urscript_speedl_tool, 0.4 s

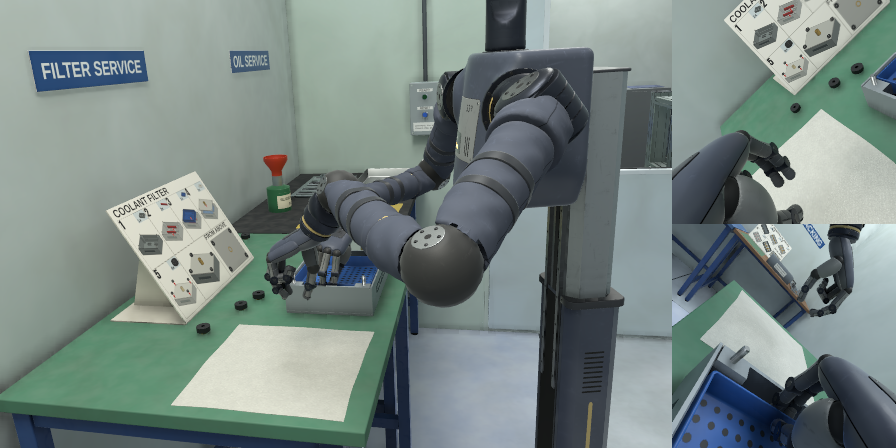R -44 487 1167, -26 94 -23, -34 -31 -89, 0, tips 13 38 123, 25 51 125, 5 54 126, -10 43 56, -22 42 51. L -98 403 949, 0 100 1, 92 0 -39, 26, tips 15 -27 124, 24 -68 125, 6 -68 125, -10 -40 66, -21 -39 59. Base. Camera 1396, -2 28 96, 100 6 0

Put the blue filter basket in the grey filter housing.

speedl(in_tool([0.002, 0.000, 0.002, 0.00, 0.00, 0.00]), a=5) # right
rq_move(208) # right
set_thumb([-0.005, -0.018, 0.000]) # right
set_index([0.000, 0.000, 0.000]) # right
set_middle([0.000, 0.000, 0.000]) # right
set_ring([0.000, 0.000, 0.000]) # right
set_little([0.000, 0.000, 0.000]) # right
speedl(in_tool([0.000, 0.000, 0.000, 0.00, 0.00, 0.00]), a=5) # left
rq_move(187) # left
set_thumb([0.000, 0.000, 0.000]) # left
set_index([0.000, 0.000, 0.000]) # left
set_middle([0.000, 0.000, 0.000]) # left
set_ring([0.000, 0.000, 0.000]) # left
set_little([0.000, 0.000, 0.000]) # left
set_base([0.000, 0.000, 0.000])
